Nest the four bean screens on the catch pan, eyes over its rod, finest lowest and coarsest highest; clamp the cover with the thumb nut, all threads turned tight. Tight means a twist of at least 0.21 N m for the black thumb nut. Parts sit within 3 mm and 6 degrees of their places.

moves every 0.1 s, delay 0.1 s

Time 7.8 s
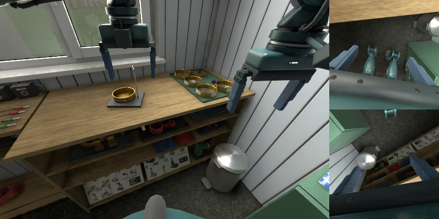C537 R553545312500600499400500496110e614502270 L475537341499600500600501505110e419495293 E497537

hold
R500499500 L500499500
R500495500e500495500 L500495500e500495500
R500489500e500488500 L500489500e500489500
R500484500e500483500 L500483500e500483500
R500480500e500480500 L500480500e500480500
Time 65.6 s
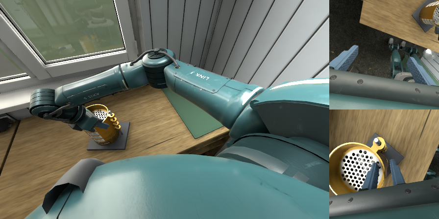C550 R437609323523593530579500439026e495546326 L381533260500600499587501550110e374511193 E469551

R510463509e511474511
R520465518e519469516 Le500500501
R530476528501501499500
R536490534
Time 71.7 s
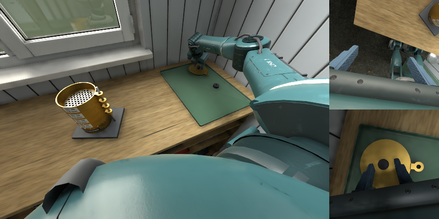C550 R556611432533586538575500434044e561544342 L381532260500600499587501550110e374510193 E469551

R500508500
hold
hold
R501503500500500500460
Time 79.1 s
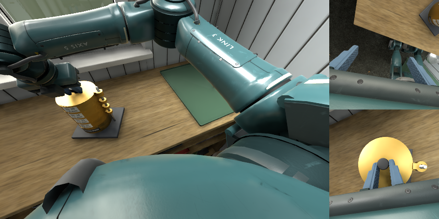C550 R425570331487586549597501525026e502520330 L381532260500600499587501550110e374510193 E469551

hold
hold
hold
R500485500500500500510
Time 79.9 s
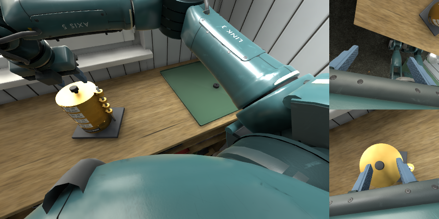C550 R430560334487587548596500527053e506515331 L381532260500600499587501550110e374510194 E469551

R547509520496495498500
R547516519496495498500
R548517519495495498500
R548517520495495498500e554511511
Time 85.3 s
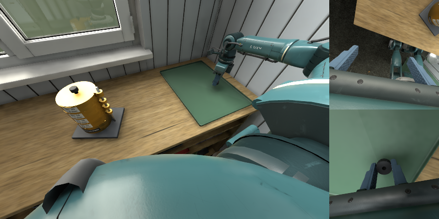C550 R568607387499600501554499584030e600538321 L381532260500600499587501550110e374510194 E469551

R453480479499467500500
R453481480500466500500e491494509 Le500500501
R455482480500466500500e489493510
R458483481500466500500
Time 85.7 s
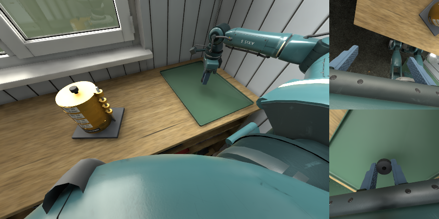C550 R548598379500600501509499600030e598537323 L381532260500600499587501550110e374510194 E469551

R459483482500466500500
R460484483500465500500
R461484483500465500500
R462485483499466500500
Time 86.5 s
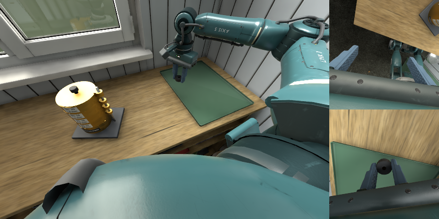C550 R513584364500600500418500558030e582532335 L381532260500600499587501550110e374510193 E469551

R463485483500466500500
R462484484500466500500
R462484484500465500500
R461484483500465500500
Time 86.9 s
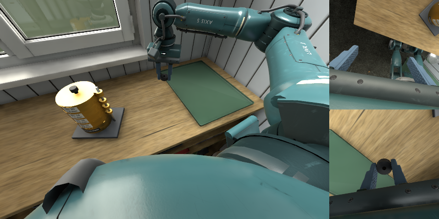C550 R497577358500600500400500510030e569528340 L381532260500600499587501550110e374510194 E469551

R461485482500466500500
R460484482500466500500
R458483482500465501500
R456482481500465501500
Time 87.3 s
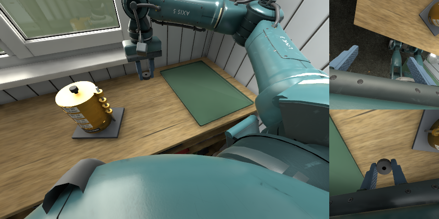C550 R480571350500600500409500459030e553525343 L381532260499600499587501550110e374510194 E469551

R455482480501466500500e454488497
R453484480501467500500e452487493
R451486479500468500500
R451490479500471500500
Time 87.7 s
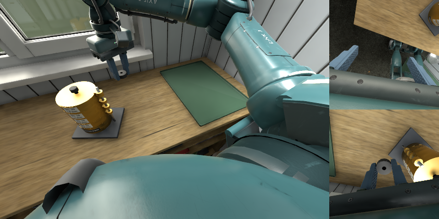C550 R460563342500600500441500419030e533521342 L381532260499600499587501550110e374510194 E469551

R453495480500476501500
R464503484501485501500
R476509490
R489507496
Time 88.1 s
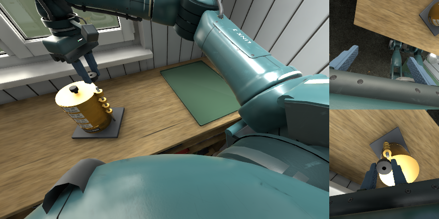C550 R442560335501600499470499404030e514519336 L381532260500600499587501550110e374510194 E469551

R497503499
R500500500
hold
R501500500
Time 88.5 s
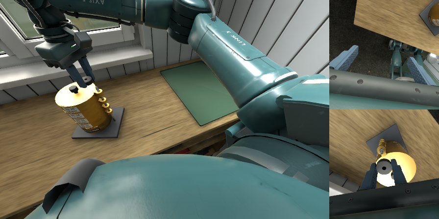C550 R438563333500600500472500404030e511520335 L381531260500600499587501550110e374510194 E469551

R506500499
R511501497
R512501497
R510502497
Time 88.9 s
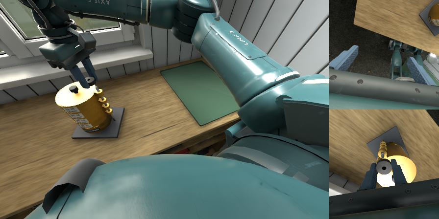C550 R441563332500600500472500404030e514520336 L381531260500600499587501550110e374510194 E469551

R507502498
R505502499
R502502499
R500503500
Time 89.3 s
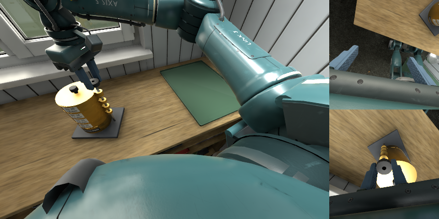C550 R444564331500600500472500404030e517521338 L381532260500600499587501550110e374510194 E469551

R500504500
R500505500
R500506500
R500507500
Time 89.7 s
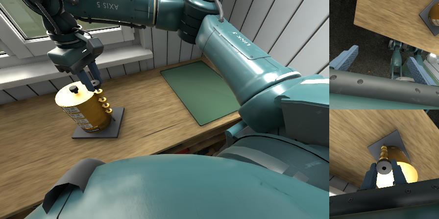C550 R444565331500600500472500404030e517521338 L381532260500600499587501550110e374510194 E469551

R500507500
R500506500
R500504500
hold
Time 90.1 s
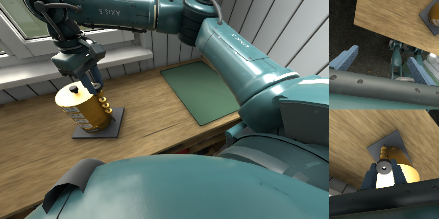C550 R444568331500600500472500404030e517523338 L381532260500600499587501550110e374510194 E469551

hold
R500501500499522500506
R500501500499544500500
R500501500499553500500
R500501500499554500500
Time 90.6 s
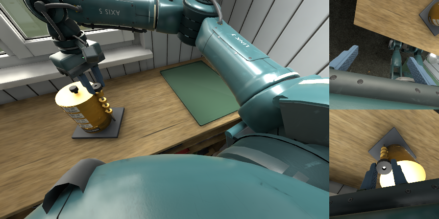C550 R443568332500600500444500417031e517523338 L381532260500600499587501550110e374510194 E469551

R500501500499554500500e501492499
R500501500499554500500
R500501500500554501500
R500501500500554501500
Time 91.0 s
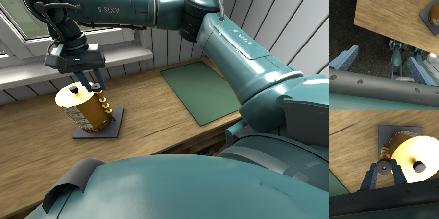C550 R443568332500600500404500473031e517520338 L381532260500600499587501550110e374510194 E469551

R500501500499554501500
R500501500499554501500
R501501500499554500500
R501501500500554500500
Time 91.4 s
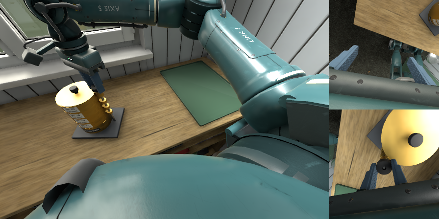C550 R443568332500600500419500559031e518518338 L381532260500600499587501550110e374510194 E469551

R501501500500554500500
R501502500499554500500
R501502500499554500500
R501502500499554500500e499490497
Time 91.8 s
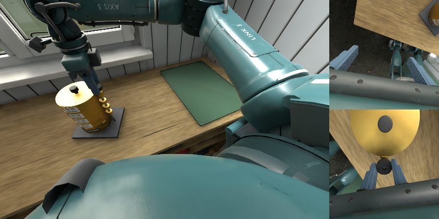C550 R443568332500600500476499597031e518516337 L381532260500600499587501550110e374510194 E469551

R501502500500554500500
R501502500500554500500
R501502500499554500500
R501502500499554500500
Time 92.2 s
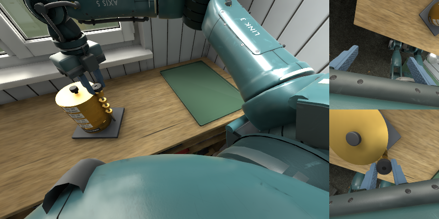C550 R443568332499600501562500579031e518512336 L381532260500600499587501550110e374510194 E469551

R501502500499554500500
R501502500499554500500
R501502500499554500500
R501502500499554500500
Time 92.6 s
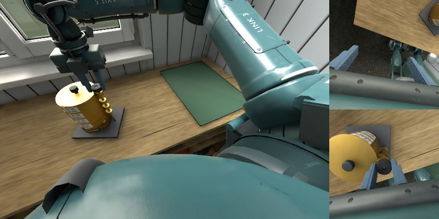C550 R443568332500600501599500511031e518510335 L381532260500600499587501550110e374510194 E469551

R501502500499554500500
R501502500499554500500
R501502500499553500500
R501502500500550500500
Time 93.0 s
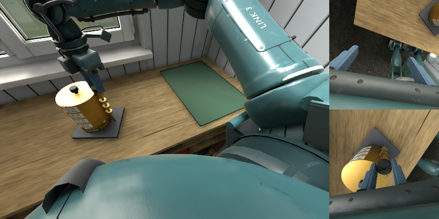C550 R443568332500600500583500444031e518506333 L381532260500600499587501550110e374510194 E469551

R501502500500532499500
hold
hold
R501502500500500500500
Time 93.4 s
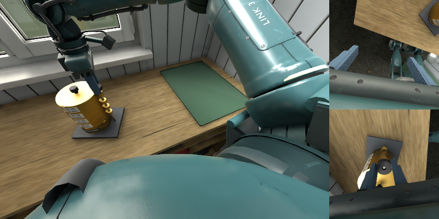C550 R443569332500600500538500408031e518504332 L381532260500600499587501550110e374510194 E469551

hold
hold
R501502500500499499510
R501502500500499499508
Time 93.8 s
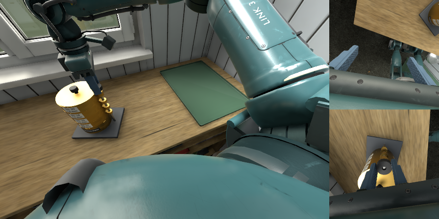C550 R444569332500600500538500407031e518504332 L381532260500600499587501550110e374510194 E469551

hold
R499499500
R499499500500496501500
R500500500500478500500
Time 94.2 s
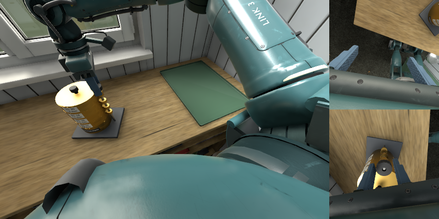C550 R444569332501600500538500408039e517504332 L381532260500600499587501550110e374510194 E469551

R500500500500459500500e502505503
R500500500500449500500
R500500500500447500500
R500500500500447500500
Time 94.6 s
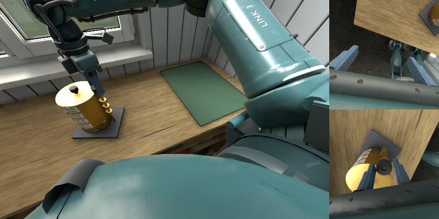C550 R444569332500600500578500438039e518506333 L381532260500600499587501550110e374510194 E469551

R500500500501448500500
R500500500501447500500
R500500500500447500500
R500499500500447500500
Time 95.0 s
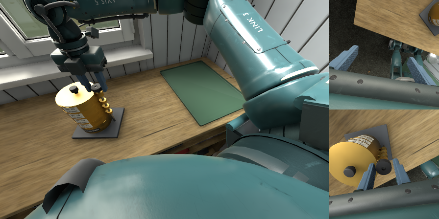C550 R444569331500600501599500512039e518510335 L381532260500600499587501550110e374510194 E469551

R500500500501448500500
R500500500501448500500e500503501
R500500500500447500500
R499500500500447500500
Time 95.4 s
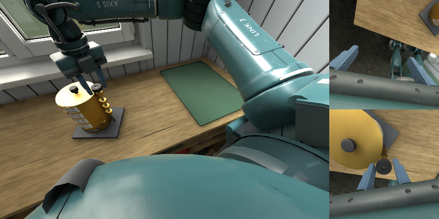C550 R444569331500600501562500578039e518513336 L381532260500600499587501550110e374510194 E469551

R500500500501447500500
R500500500501447500500
R500500500500447500500
R500500500500448500500
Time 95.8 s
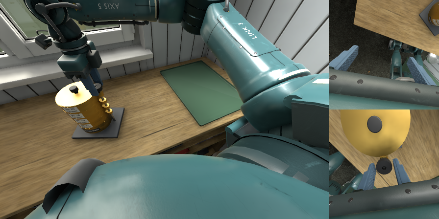C550 R444569331500600501488499599039e518516337 L381532260500600499587501550110e374510194 E469551

R500500500501448500500
R500500500501447500500
R500500500500447499500
R500500500500447499500e499502500
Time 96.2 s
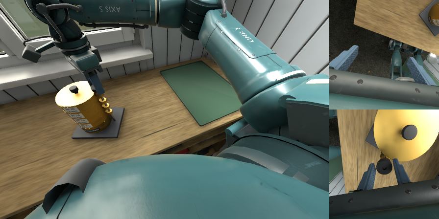C550 R444569331499600500422499562039e518519338 L381532260500600499587501550110e374510194 E469551

R500500500500447500500
R500500500501448500500
R500500500501448500500
R500500499500447500500
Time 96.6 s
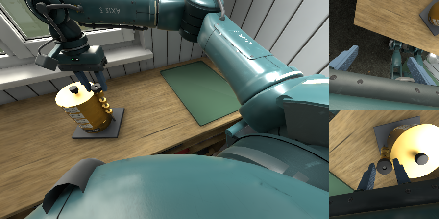C550 R444569332500600500401500489039e518521338 L381532260500600499587501550110e374510194 E469551

R500500500500447500500
R500500500500447500500
R500500500501451500500
R500500500501469500500
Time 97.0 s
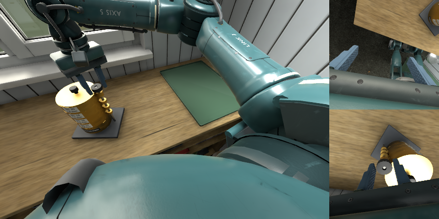C550 R444569331500600499438499421039e517523338 L381532260500600499587501550110e374510193 E469551

hold
hold
R500500500500500500496
hold
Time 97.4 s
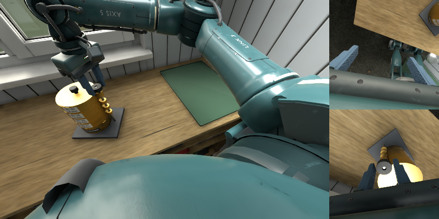C550 R444569331500600500462500408039e517524338 L381532260500600499587501550110e374510193 E469551

R500500500500500500496
R500500500500500500496
hold
R500500500500500500496
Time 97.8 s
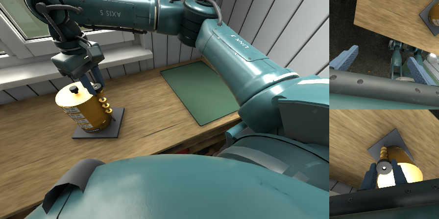C550 R444569331500600500462500407031e517524338 L381532260500600499587501550110e374510194 E469551

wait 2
R500500500500504500506
R500500500500523500500
R500500500499542500500
R500500500499551500500e501493499
